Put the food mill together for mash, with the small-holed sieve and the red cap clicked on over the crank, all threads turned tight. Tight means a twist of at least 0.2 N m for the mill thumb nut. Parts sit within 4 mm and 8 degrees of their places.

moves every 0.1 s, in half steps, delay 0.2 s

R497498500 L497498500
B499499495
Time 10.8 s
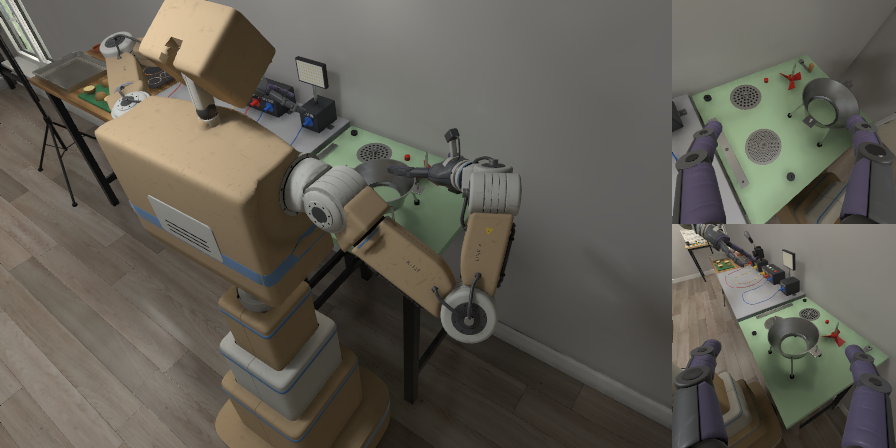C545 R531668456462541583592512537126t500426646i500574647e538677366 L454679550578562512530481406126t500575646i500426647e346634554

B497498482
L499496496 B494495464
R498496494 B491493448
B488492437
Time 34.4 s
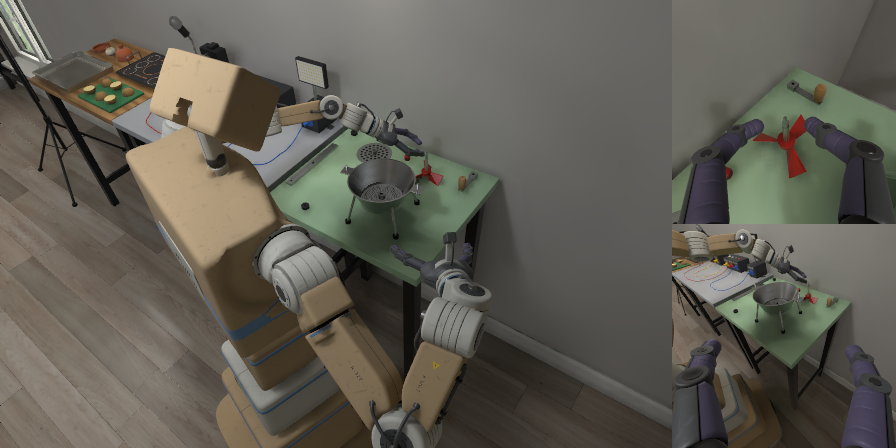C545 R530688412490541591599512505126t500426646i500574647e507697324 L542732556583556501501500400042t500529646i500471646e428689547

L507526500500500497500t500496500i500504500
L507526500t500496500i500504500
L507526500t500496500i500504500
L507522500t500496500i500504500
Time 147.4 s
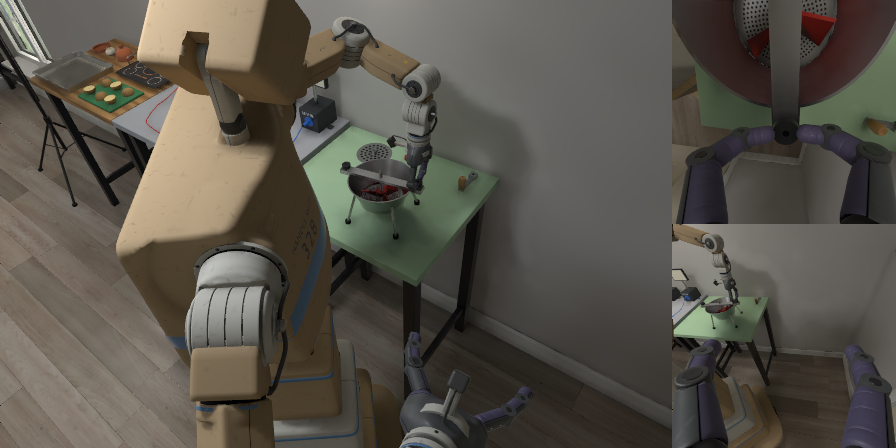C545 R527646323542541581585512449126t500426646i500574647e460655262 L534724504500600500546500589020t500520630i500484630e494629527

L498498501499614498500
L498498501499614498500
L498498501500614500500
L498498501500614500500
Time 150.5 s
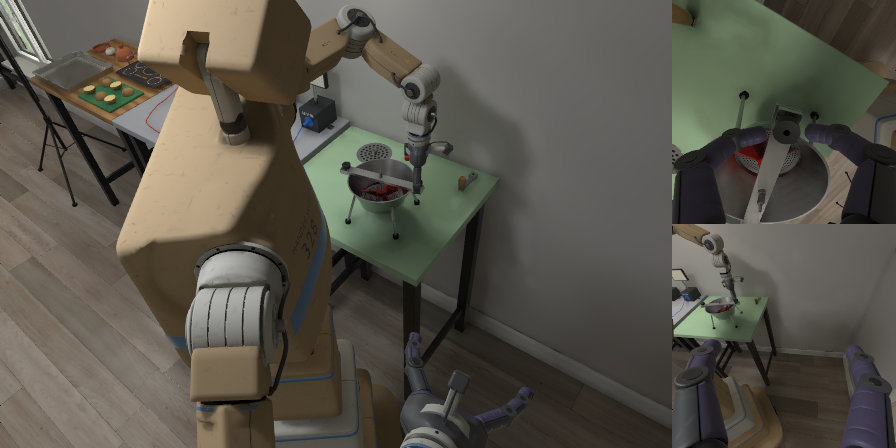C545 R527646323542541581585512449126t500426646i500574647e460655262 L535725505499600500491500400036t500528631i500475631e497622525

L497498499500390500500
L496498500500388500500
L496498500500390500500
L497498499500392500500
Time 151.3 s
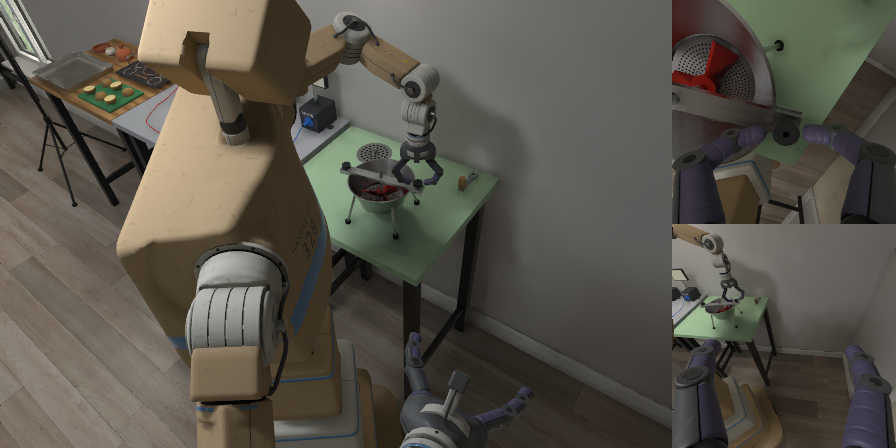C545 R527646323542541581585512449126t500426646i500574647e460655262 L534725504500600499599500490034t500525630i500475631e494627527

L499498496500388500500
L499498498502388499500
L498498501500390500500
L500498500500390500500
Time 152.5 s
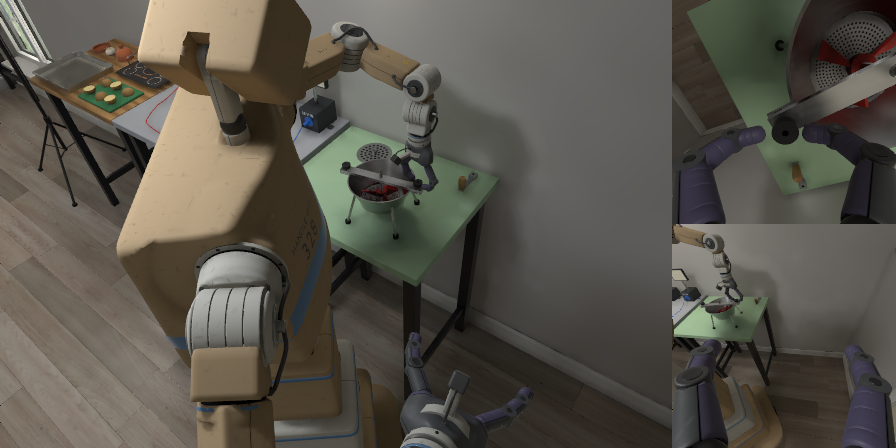C545 R527646323542541581585512449126t500426646i500574647e460655262 L535724504500600500436500577034t500525630i500475631e493632527

L498498501500464500500
hold
hold
hold
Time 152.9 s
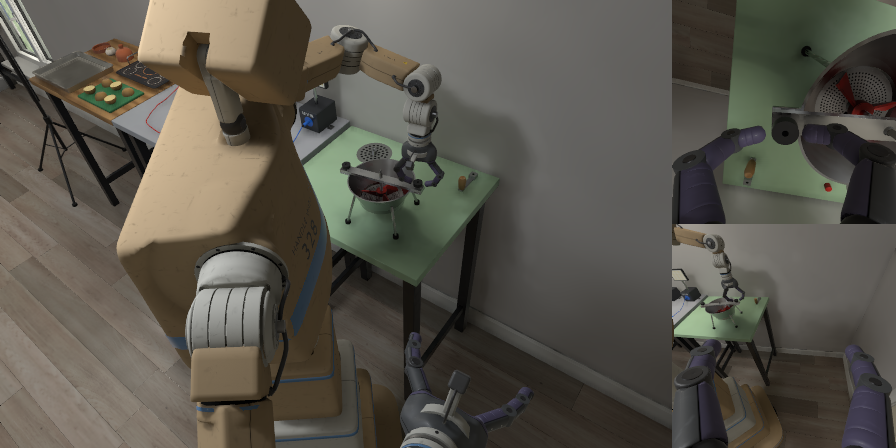C545 R527646323542541581585512449126t500426646i500574647e460655262 L535725504500600500407500537034t500525630i500475631e493633527

Lt500495500i500505500
hold
L498496501500502500500i500505500
Lt500502500i500505500
L497498499500504500500i500505500
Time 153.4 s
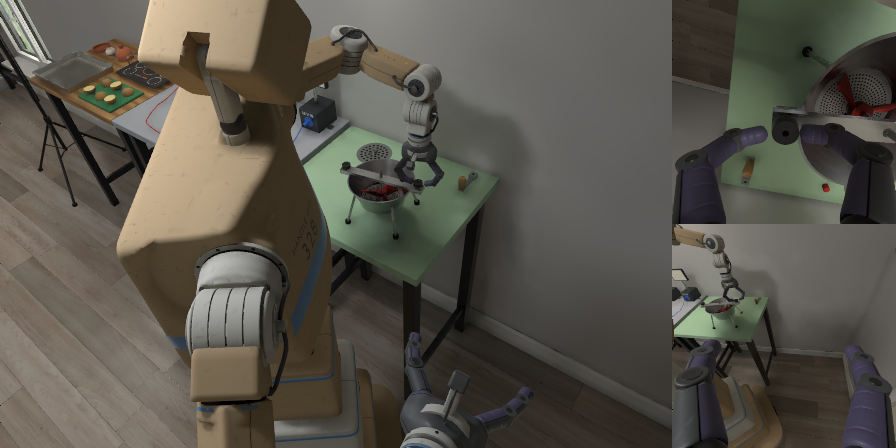C545 R527646323542541581585512449126t500426646i500574647e460655262 L535725504500600500407500537028t500522630i500478631e493633527

L497498499500508500500i500505500
L497498499500522500500t500497499i500505498
L496498500500540500500t500489495i500515491e506494498
L496498500500570500500t500483491i500524483
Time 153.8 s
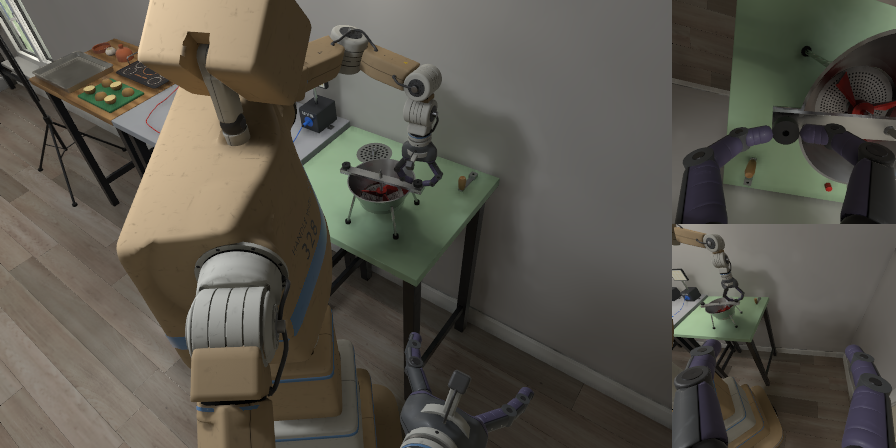C545 R527646323542541581585512449126t500426646i500574647e460655262 L535724504500600500408500539025t500523630i500482631e493633527

L496498500500594500500t500483490i500526481
L496498500500608500500t500482490i500527481
L496496500499610498500i500528481e503488501
L496496500497610499500
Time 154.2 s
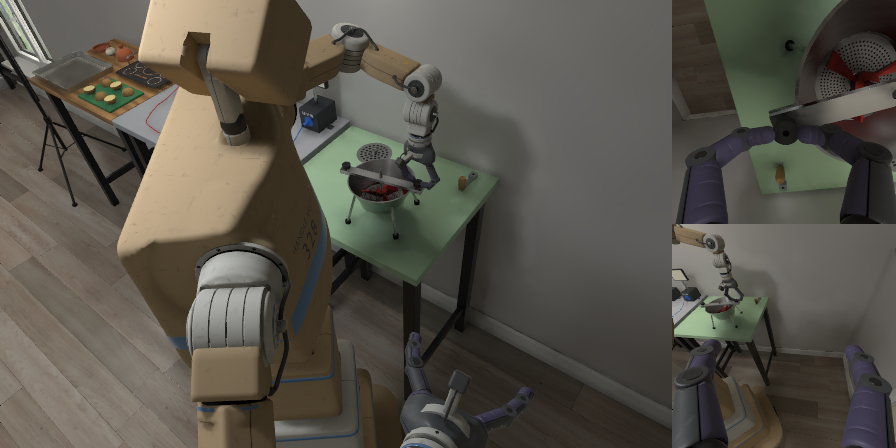C545 R527646323542541581585512449126t500426646i500574647e460655262 L535725504500600500435500576020t500520629i500484630e493632527

L496498500500610500500
L496498501500612500500
L496498501500610500500
L496498501500610500500e507488495
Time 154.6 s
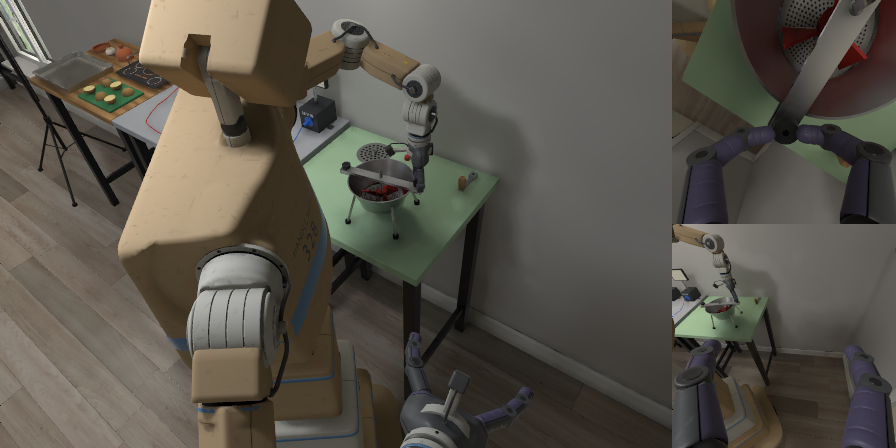C545 R527646323542541581585512449126t500426646i500574647e460655262 L535724504500600500508500600019t500520629i500484631e494630527

L496498501500610500500
L497498503499610498500
L497498503499610498500
L497498503500608500500
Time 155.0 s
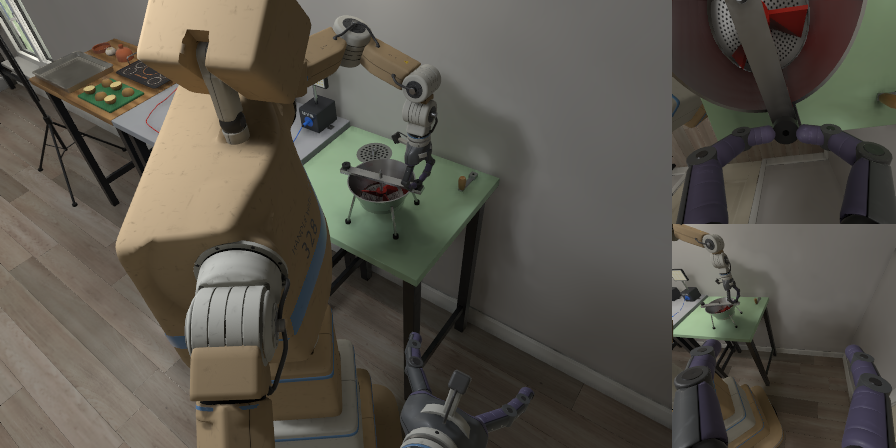C545 R527646323542541581585512449126t500426646i500574647e459655263 L534724504499600500577500564019t500520629i500484631e495628526

L497498503500610500500
L497498503500610500500e507488497
L499498503500612500500
L499498503500610500500
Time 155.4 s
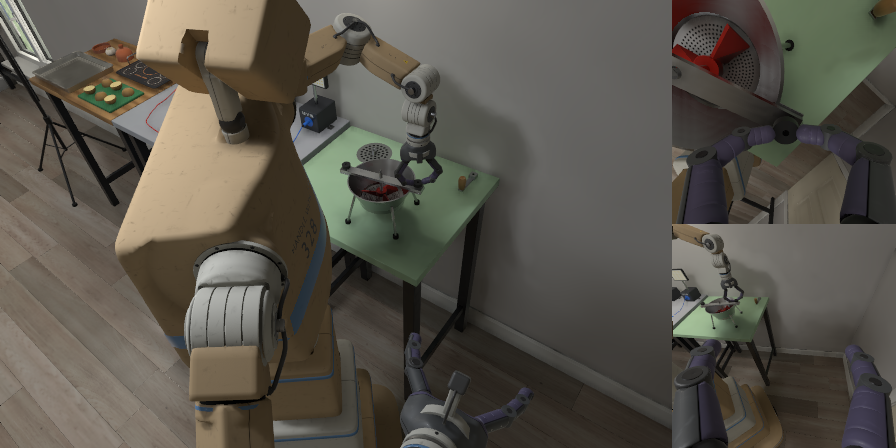C545 R527646323542541581585512449126t500426646i500574647e459655263 L534724504500600500600500492019t500520629i500484631e495626527

L499498503498608501500
L499498503498608501500
L499498503500612500500e512486493
L500498500499612498500
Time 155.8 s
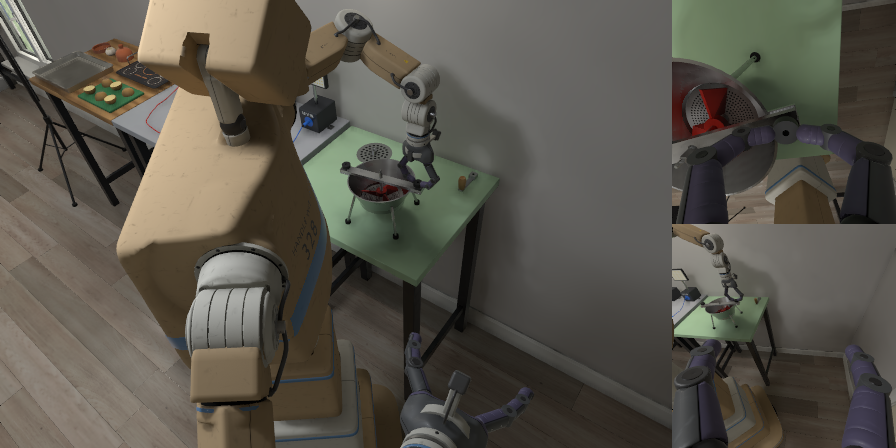C545 R527646323542541581585512449126t500426646i500574647e460655262 L534724504500600500565500424019t500520629i500484631e495624526

L500498500499608498500
L500498500500590500500
L498498501500566500500
L498498501500536500500
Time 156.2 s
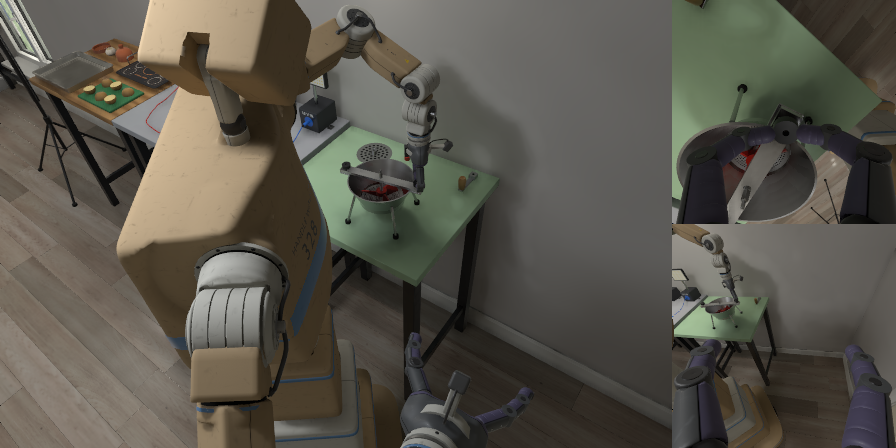C545 R527646323542541581585512449126t500426646i500574647e460655262 L535724504500600500492500400019t500520630i500484631e497622526

hold
hold
Lt500486492i500522485
L498498501500498500500t500495498i500509496
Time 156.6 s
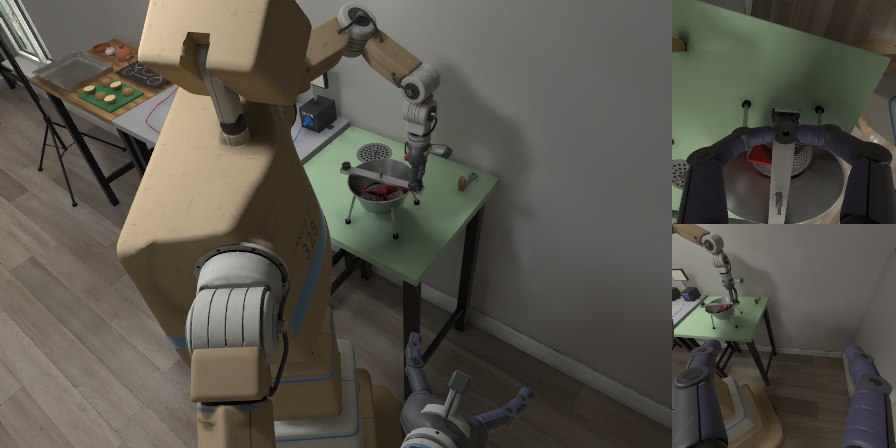C545 R527646323542541581585512449126t500426646i500574647e460655262 L535724504500600500462500408019t500520630i500484631e497621525

L498498501500496500500t500501500i500499500
L498498501500492500500t500503500i500497500
L498500501500478500500t500505500i500495500
L498500501500460500500t500507500i500491499
L496498500500432500500i500493499
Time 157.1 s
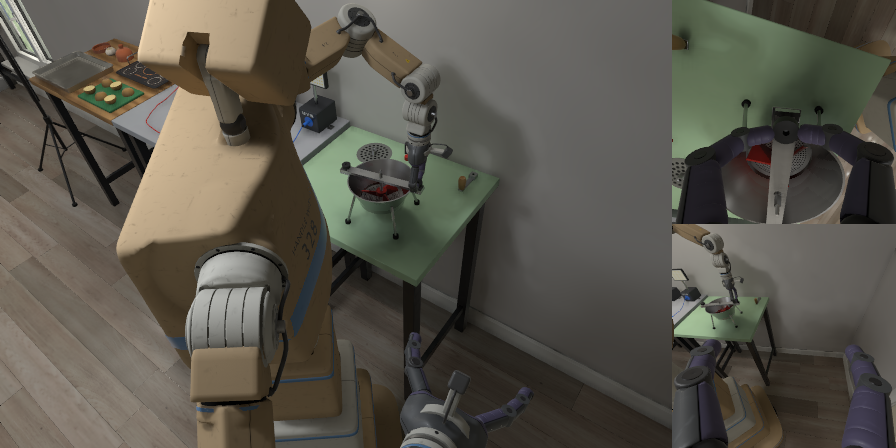C545 R527646323542541581585512449126t500426646i500574647e460655262 L535724504500600500463500407022t500521630i500483631e497621525

L496496500500406500500t500501500
L496496500500390500500t500498500i500499500e501506502
L496498500500390500500
L497498499502390499500
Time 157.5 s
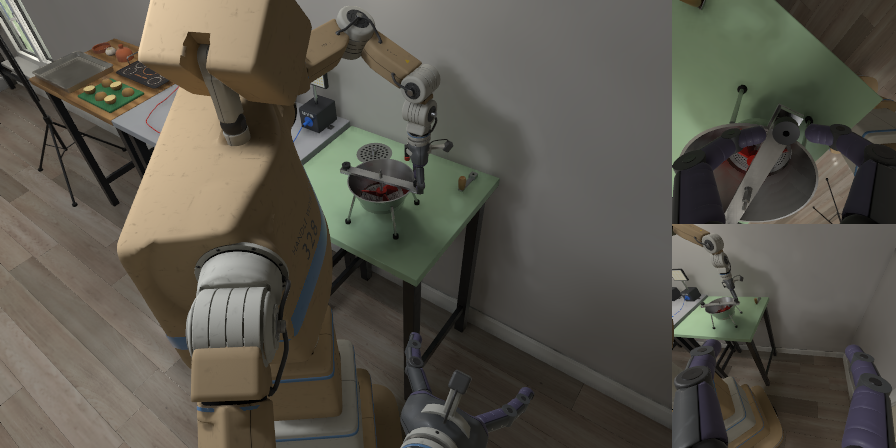C545 R527646323542541581585512449126t500426646i500574647e460655262 L535725504500600499509499400036t500528630i500475630e496623526

L497498499500390500500
L497498499500390500500
L496498500501390502500
L497498499501388502500
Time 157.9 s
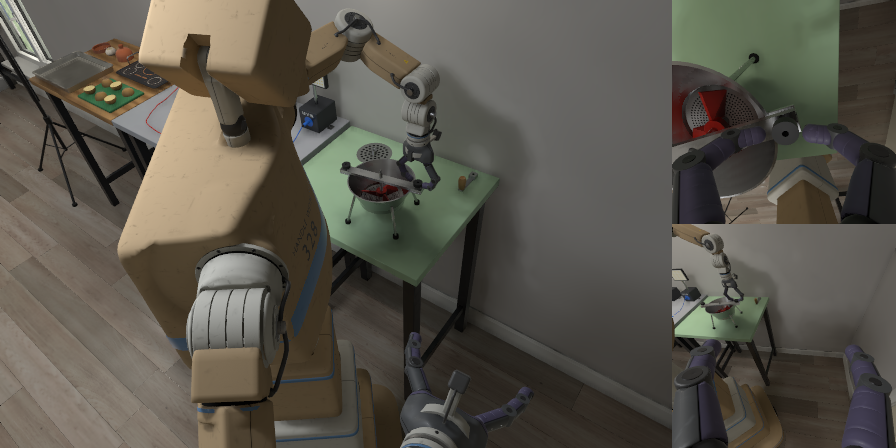C545 R527646323542541581585512449126t500426646i500574647e460655262 L534725504500600500570500429034t500526630i500475630e495625526

L499496498500390500500
L497498497500388500500e500504500
L497498497500390500500
L499498498500388500500
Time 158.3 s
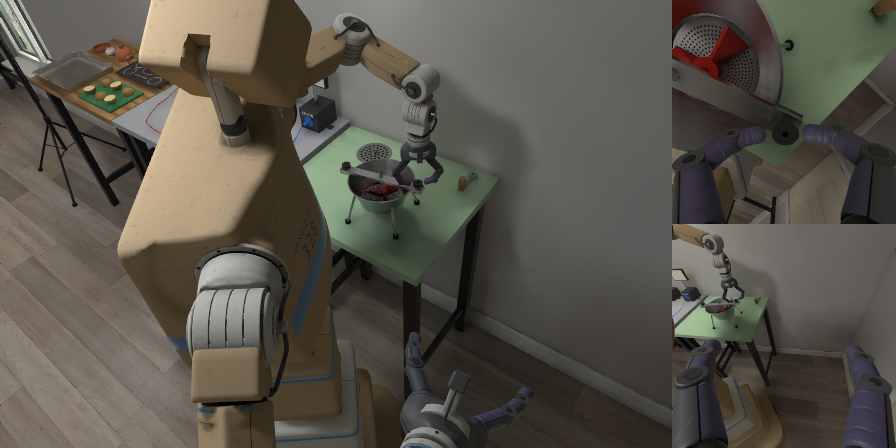C545 R527646323542541581585512449126t500426646i500574647e460655262 L534725504499600500599501510034t500525630i500475630e494627527

L500496500500390500500
L500498500500390500500
L499498498501390502500
L499498498501390502500
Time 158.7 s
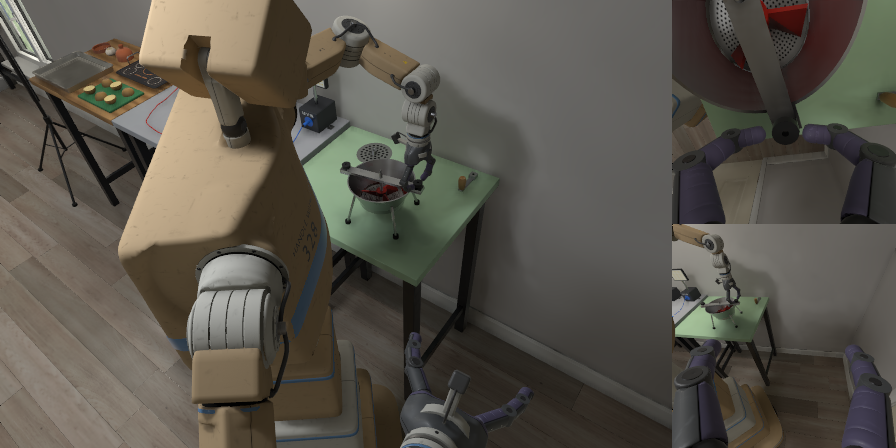C545 R527646323542541581585512449126t500426646i500574647e460656262 L534725504500600499563500578034t500525630i500475630e494629527

L500498500500388500500e503504497
L500496500502390499500
L498498501500390500500
L498498501500390500500
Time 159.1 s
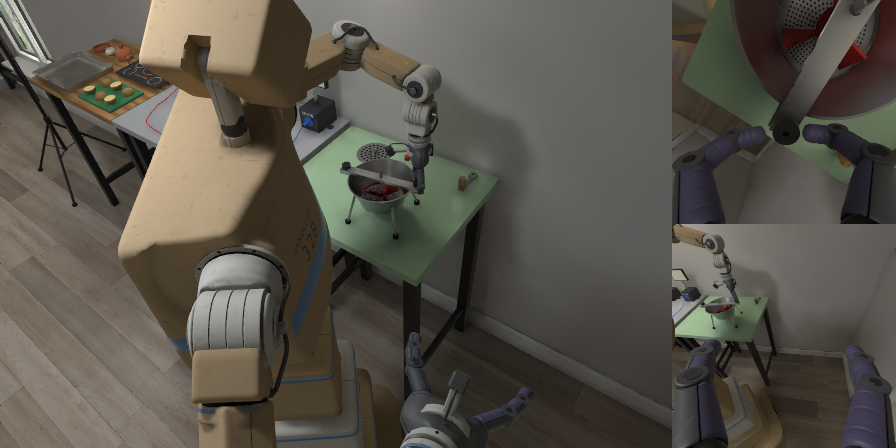C545 R527646323542541581585512449126t500426646i500574647e460655262 L535725503500600500489500599034t500525630i500475630e494630527

L499498503500392500500
L500498500500412500500
L498498501500438500500
L498496501500466500500
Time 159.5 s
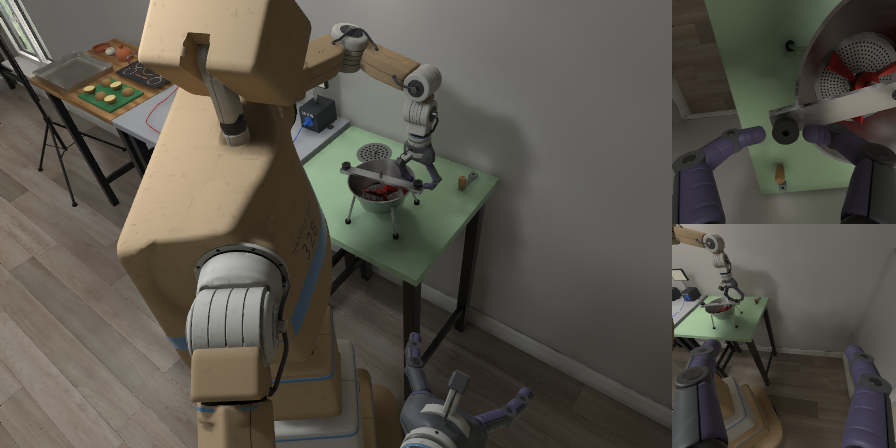C545 R527646323542541581585512449126t500426646i500574647e460655262 L535725504500600500422500562034t500525630i500475630e493632527

L496498501500486500500
hold
hold
Lt500495500i500505500
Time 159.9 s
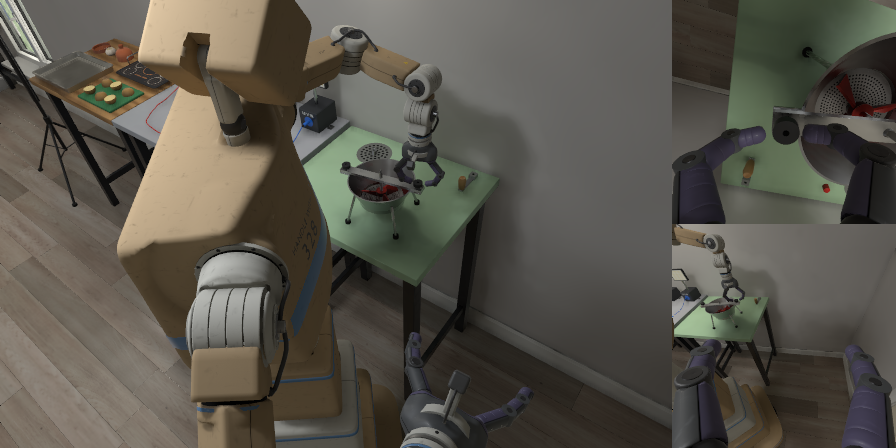C545 R527646323542541581585512449126t500426646i500574647e460655262 L535725504499600500407500536034t500525630i500475630e493633527

L500496500500502500500
Li500505500
L497498499500504500500t500500501i500505500
L497498499t500503500i500505500
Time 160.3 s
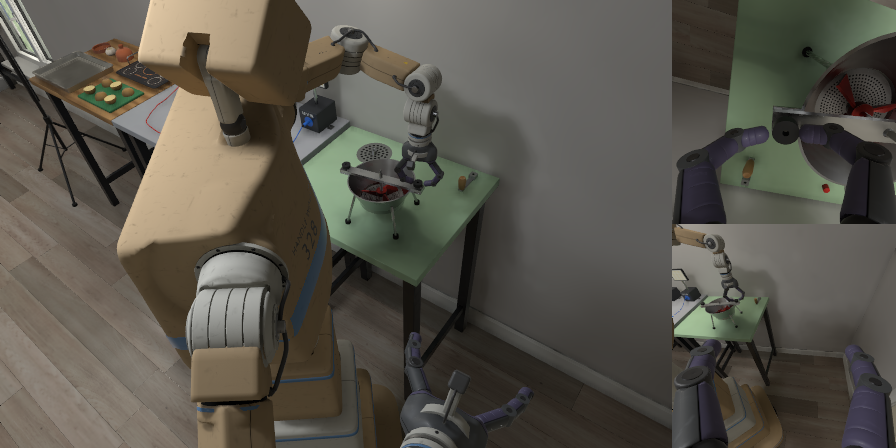C545 R527646323542541581585512449126t500426646i500574647e460655262 L535725504499600500407500537026t500522630i500479630e493633527

L497498499500508500500i500505500
L498498501500522500500t500500499i500501500
L496498501500540500500t500491496i500510494
L496498500499568498500t500484492i500520487e506490498
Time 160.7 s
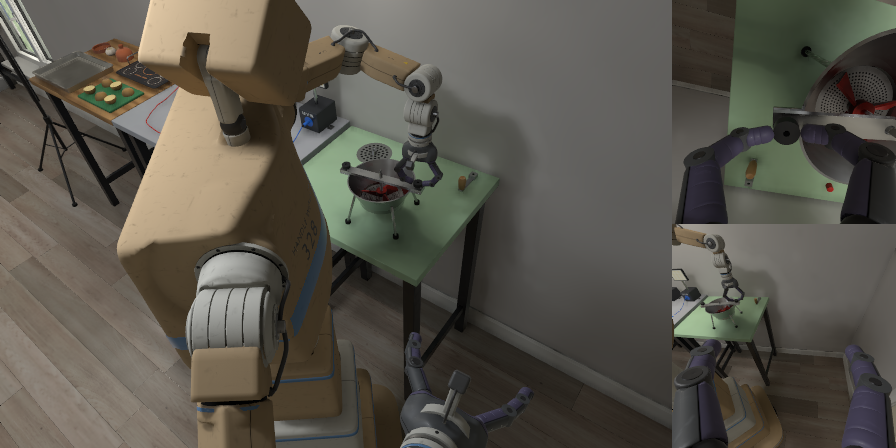C545 R527646323542541581585512449126t500426646i500574647e460655262 L535725504499600500409500541024t500524630i500483631e493633527

L495498498499594498500t500481490i500526481
L496496500499608498500t500483491i500526482
L496496500500610500500t500482490i500527481
L496498500500612500500i500528481
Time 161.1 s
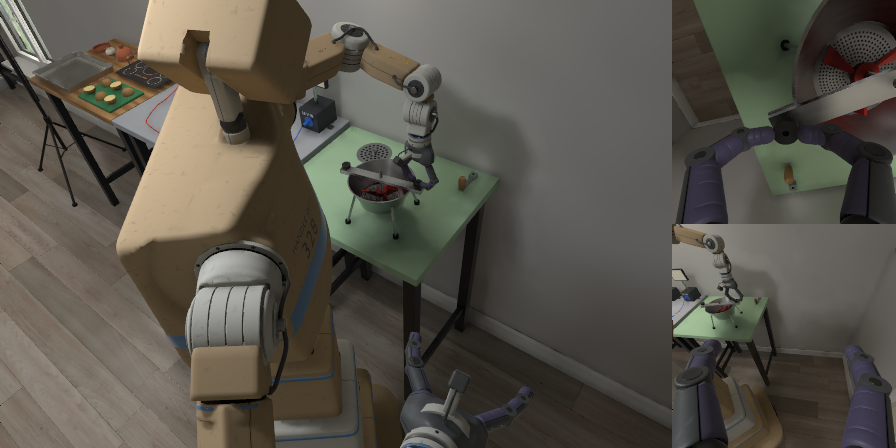C545 R527646323542541581585512449126t500426646i500574647e460655262 L535725504500600500443500582020t500520629i500484630e493631527

L496498500500610500500
L496498500500612500500e507490497
L496498500500610500500
L496498501499610498500
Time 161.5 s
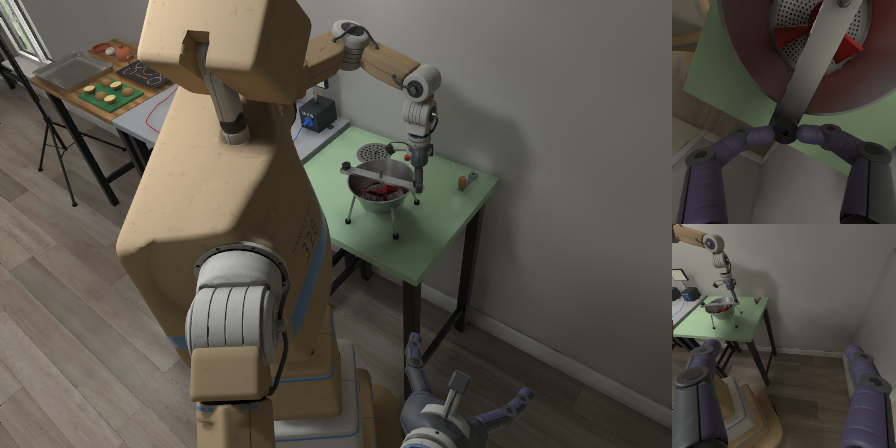C545 R527646323542541581585512449126t500426646i500574647e460655262 L535725504500600500508500600020t500520629i500484630e494630527

L496498501499610498500
L496498501500612500500e504488499
L497498503500610500500
L497498503500610500500
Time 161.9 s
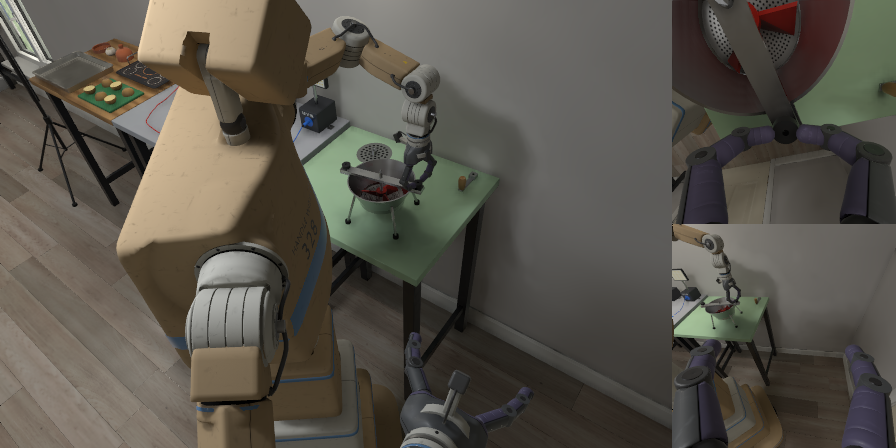C545 R527646323542541581585512449126t500426646i500574647e460655262 L534725504500600500583500556020t500520630i500484631e494628527

L497498503500610500500
L497498503500610500500
L499498503500610500500e509486494
L499498503500608500500
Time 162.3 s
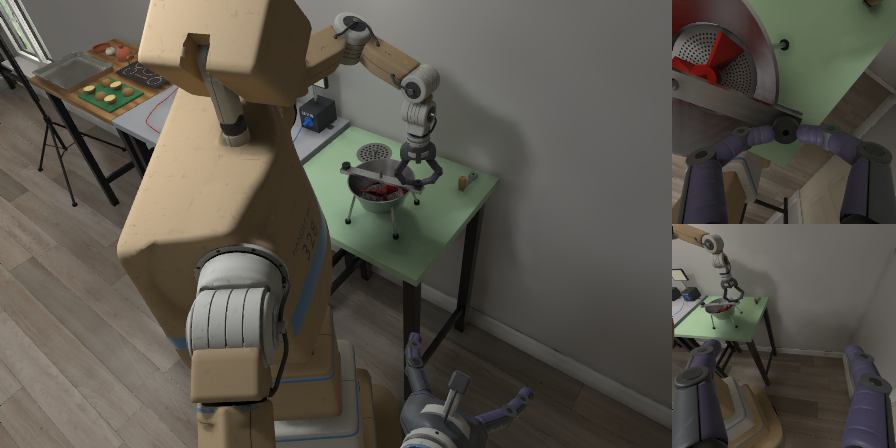C545 R527646323542541581585512449126t500426646i500574647e460655262 L534725504500600500598500481020t500520630i500484631e495627527

L499498503500608500500
L499500503500610500500
L501500502498612501500
L501498502498612501500
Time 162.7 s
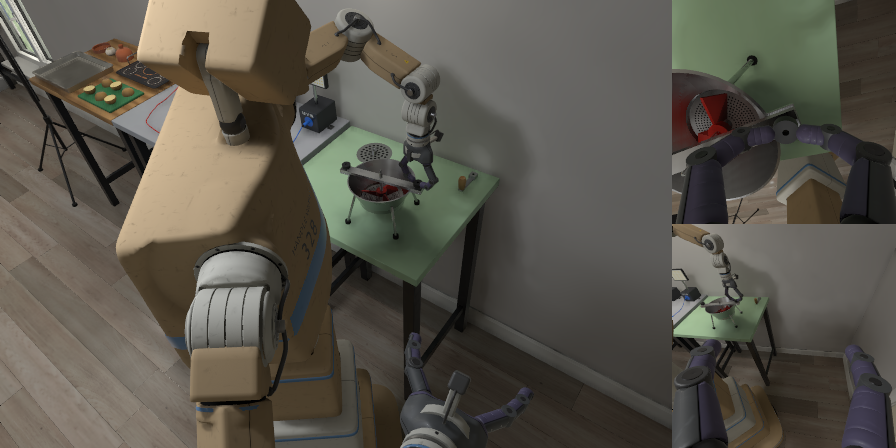C545 R527646323542541581585512449126t500426646i500574647e460655262 L534725504500600500557500418020t500520630i500484631e496624526

L501498502499606498500e511486496
L500500500499588498500
L500498500500566500500
L498498501500538500500
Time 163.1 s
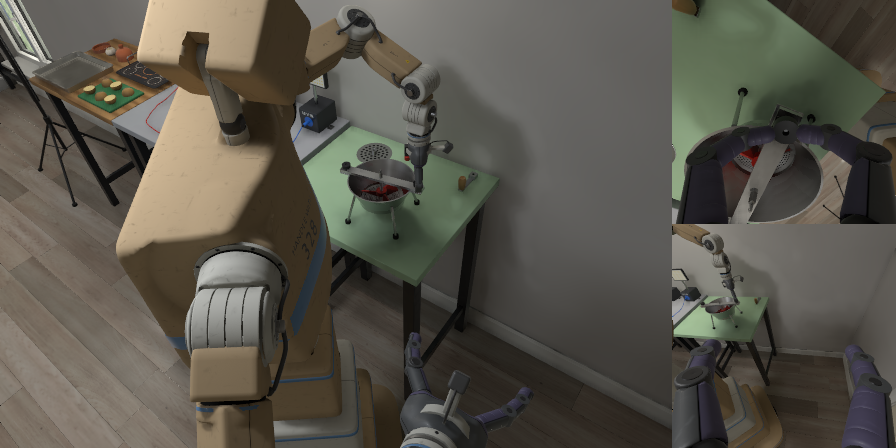C545 R527646323542541581585512449126t500426646i500574647e460655262 L535725504499600500492500400020t500520630i500484631e497622525

hold
hold
hold
Lt500490495i500516491
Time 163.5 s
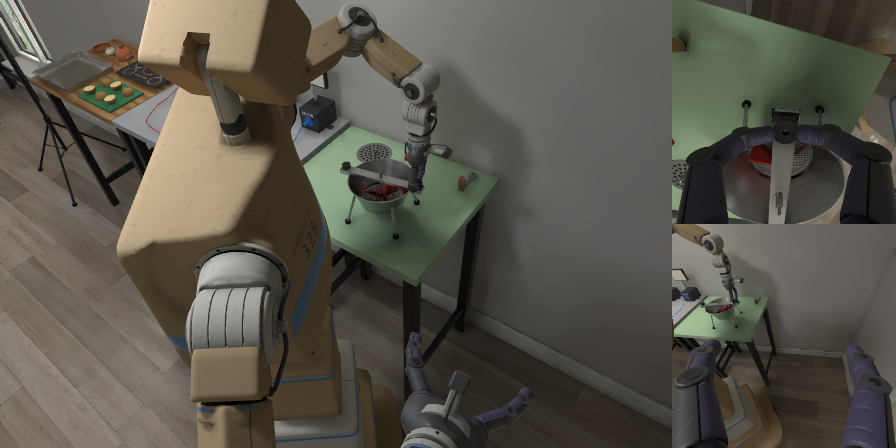C545 R527646323542541581585512449126t500426646i500574647e460655262 L535725504500600500462500408020t500520630i500484631e497621525

L498498501500498500500t500500499i500501500
L498500501500496500500t500502500i500498500
L498500501500492500500t500504500i500496500
L498498501500480500500t500507501i500491500
L498498501500460500500t500507501
L496498500500430500500t500502500i500495500
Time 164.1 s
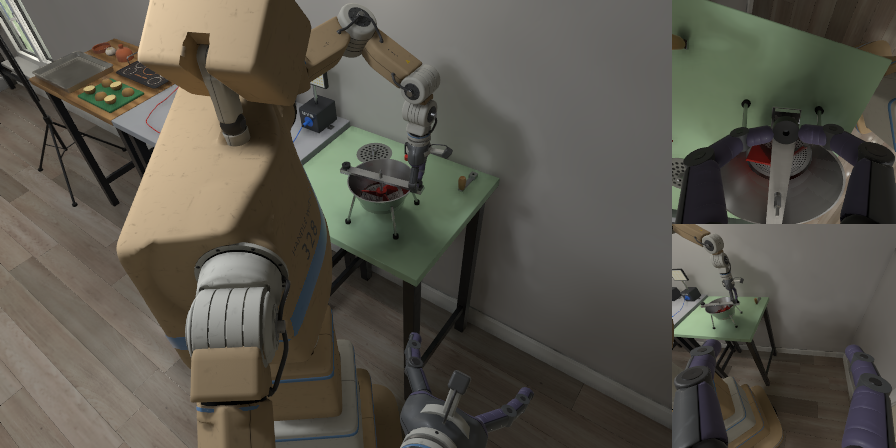C545 R527646323542541581585512449126t500426646i500574647e460655262 L535725504500600500465500407024t500522630i500482631e497621525

L496498500500406500500t500498500
L496498500500392500500
L496498500500388500500
L496498500500390500500
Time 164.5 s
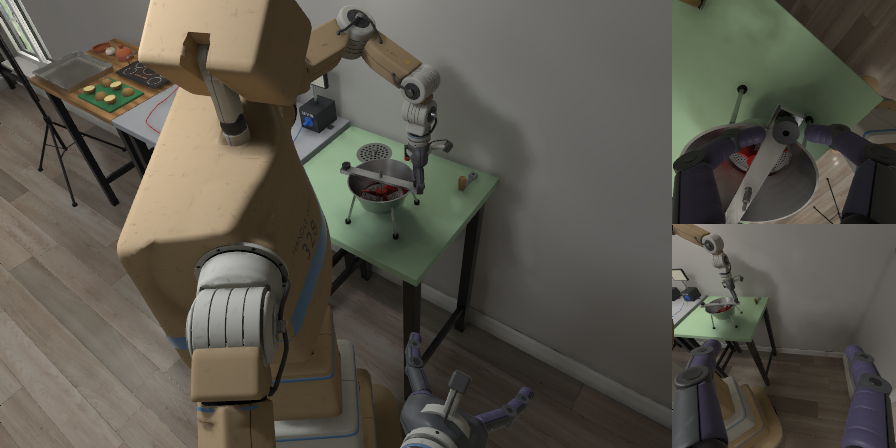C545 R527646323542541581585512449126t500426646i500574647e460655262 L535725504500600500509500400035t500527630i500475631e496623526

L497498499500388500500e502508499
L497498499501390502500
L497496499500392500500
L497498499500390500500
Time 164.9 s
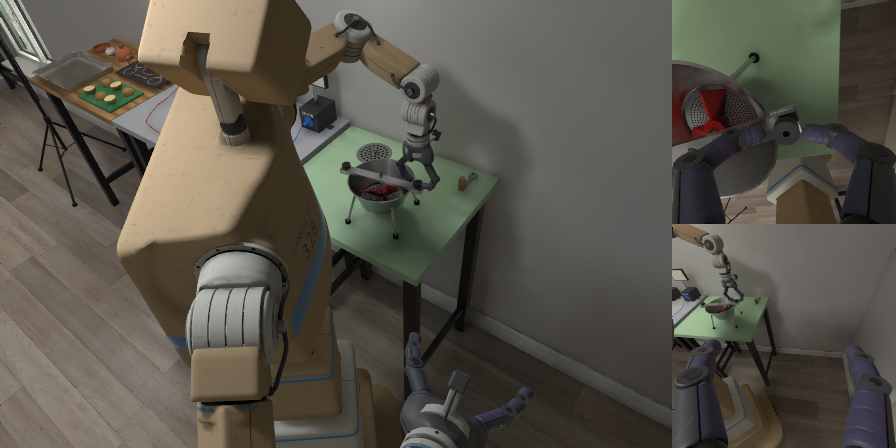C545 R527646323542541581585512449126t500426646i500574647e460655262 L534725504500600499571500429034t500525630i500475631e495625526

L497498499500388500500
L499498498501390502500
L497498499501390502500e505504496
L499496498500390500500
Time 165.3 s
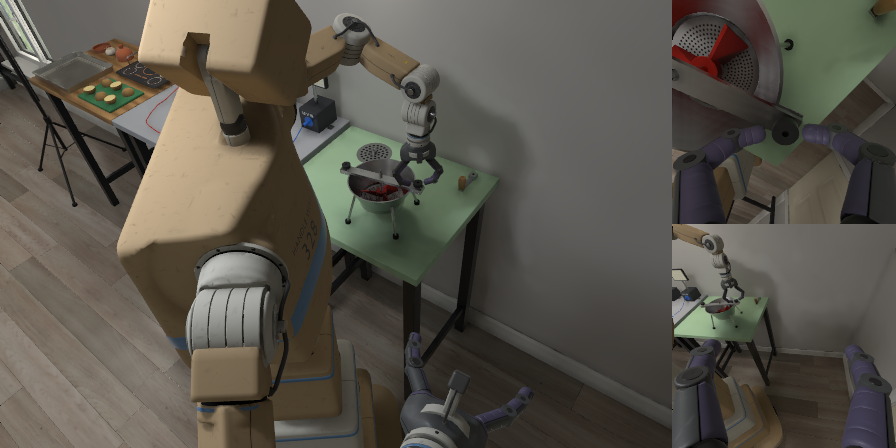C545 R527646323542541581585512449126t500426646i500574647e460655262 L534725504500600499599500511033t500525630i500475631e494627527

L499496498502390499500
L497498499500388500500
L499498498500388500500
L500498500500388500500
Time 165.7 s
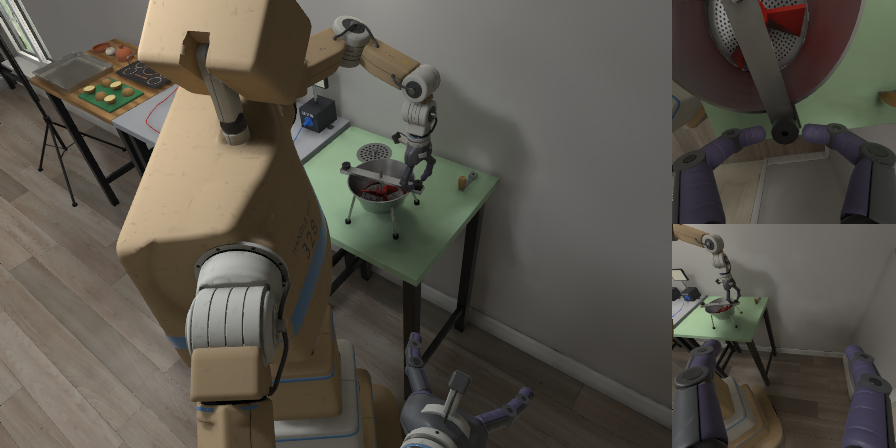C545 R527646323542541581585512449126t500426646i500574647e460655262 L534725504500600500563500577033t500525630i500475631e494629527

L500498500500388500500
L500498500500388500500e505506496
L498498501500390500500
L498496501500390500500
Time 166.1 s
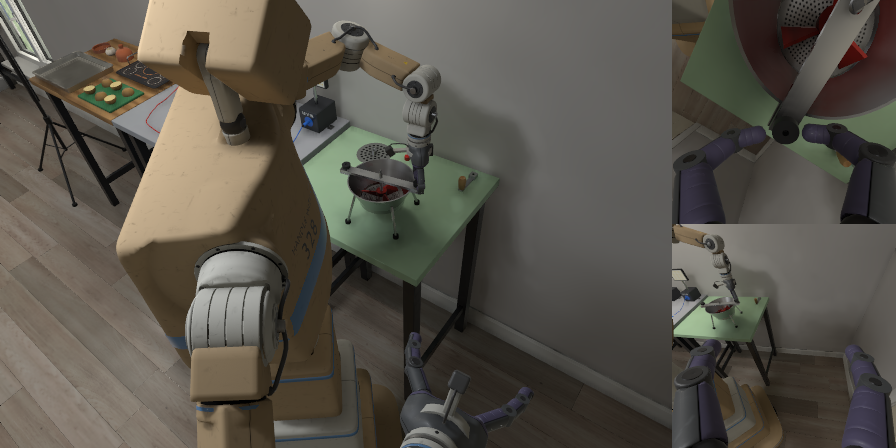C545 R527646323542541581585512449126t500426646i500574647e460655262 L535725504500600500489500599033t500525630i500475631e493631527

L498498501500392500500
L500498500500412500500
L498498501500436500500
L498498501500466500500
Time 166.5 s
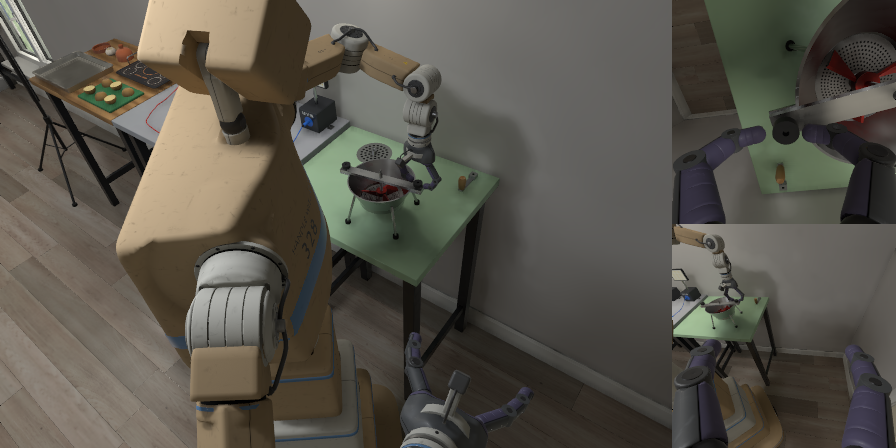C545 R527646323542541581585512449126t500426646i500574647e460655262 L535725504500600500422500562033t500525630i500475631e493632527

L498498501500488500500
hold
hold
Lt500495500i500506500
